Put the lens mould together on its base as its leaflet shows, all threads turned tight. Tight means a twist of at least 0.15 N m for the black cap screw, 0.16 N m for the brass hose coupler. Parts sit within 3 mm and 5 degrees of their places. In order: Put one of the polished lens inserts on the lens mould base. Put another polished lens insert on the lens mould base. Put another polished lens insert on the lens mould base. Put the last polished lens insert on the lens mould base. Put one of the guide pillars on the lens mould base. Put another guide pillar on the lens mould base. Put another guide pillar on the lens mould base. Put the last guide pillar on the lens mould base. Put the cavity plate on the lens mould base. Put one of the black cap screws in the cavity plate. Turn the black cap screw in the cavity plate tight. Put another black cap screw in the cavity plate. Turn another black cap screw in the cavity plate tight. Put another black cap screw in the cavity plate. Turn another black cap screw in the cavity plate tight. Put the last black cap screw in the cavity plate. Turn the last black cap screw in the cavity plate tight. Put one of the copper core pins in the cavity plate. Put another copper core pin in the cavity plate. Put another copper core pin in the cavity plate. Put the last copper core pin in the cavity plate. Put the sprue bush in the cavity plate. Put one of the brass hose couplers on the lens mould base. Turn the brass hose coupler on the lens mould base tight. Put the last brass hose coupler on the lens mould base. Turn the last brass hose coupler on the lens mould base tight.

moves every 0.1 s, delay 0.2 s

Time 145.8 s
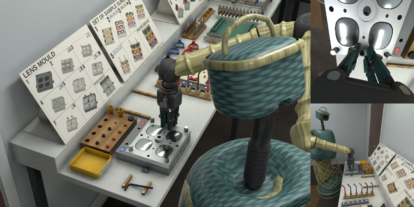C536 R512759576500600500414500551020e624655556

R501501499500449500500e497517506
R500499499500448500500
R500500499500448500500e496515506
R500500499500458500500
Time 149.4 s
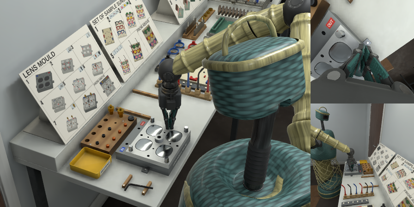C536 R512760576500600500600500498003e611634548

R500501499500556499500e469487493
R500501499501556500500e468487491
R500501499501542500500
R500501499500520500500
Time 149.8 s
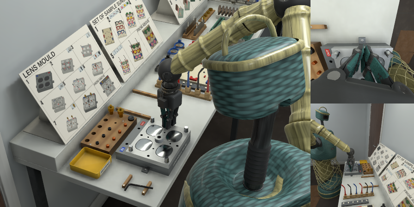C536 R512760576500600500567500426005e602625542

R500501499500507500500
hold
hold
R500500499500501500518
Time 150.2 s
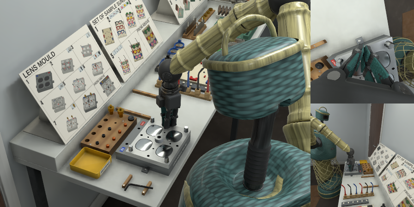C536 R512760576500600500544500410005e597620539

hold
hold
R500499499500496500500
R500496499500491500500
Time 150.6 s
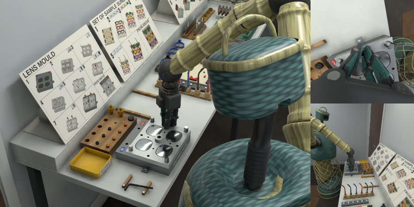C536 R512760576500600500545500411017e597620539

R500492499501493500500
R500488499e501507506
R500490499e500508506
Re495510508
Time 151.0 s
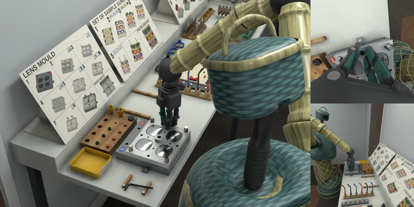C536 R512758576500600501553501415022e598621539

hold
hold
R493493498500486500500
R484486499500471500500e499520514
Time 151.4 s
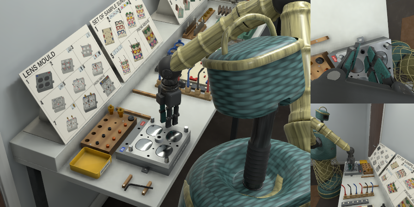C536 R512757576500600501553501415024e600620539

R471490500500461500500e491528520
R460497501500455500497e478535523
R453501500500452500500e469537524
R451501499500452500500e466538522
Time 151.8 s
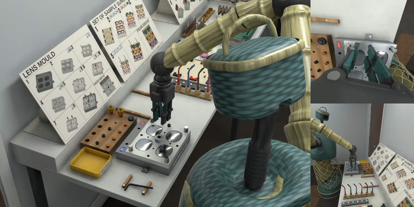C536 R503753576500600500584500446024e600624542

R453500500500452500500e465537519
R453501500500452500500e464538517
R453501500500452501500e463537515
R453502500501452501500e461537512
